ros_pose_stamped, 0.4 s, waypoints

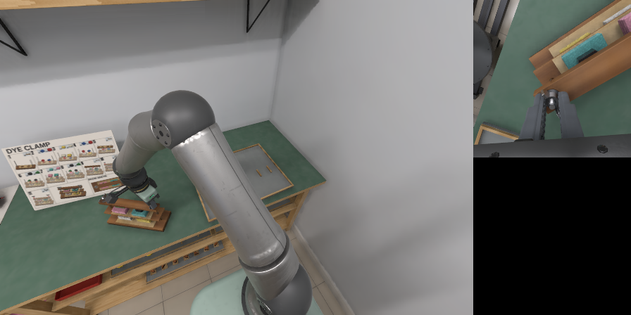R 478 276 911, 0 1 -100, 86 51 0, 14. Base. Camera 7 118 1550, 64 -28 -72, -39 -92 0
pose: {position: {x: 0.4776, y: 0.2758, z: 0.9113}, orientation: {x: -0.494, y: -0.869, z: -0.002, w: 0.002}}
gripper: {position: 0.0139}
base: {forward: 0.0000, left: 0.0000, turn_left: 0.000}

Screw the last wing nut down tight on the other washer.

pose: {position: {x: 0.4785, y: 0.2754, z: 0.9113}, orientation: {x: -0.568, y: -0.823, z: -0.002, w: 0.002}}
gripper: {position: 0.0088}
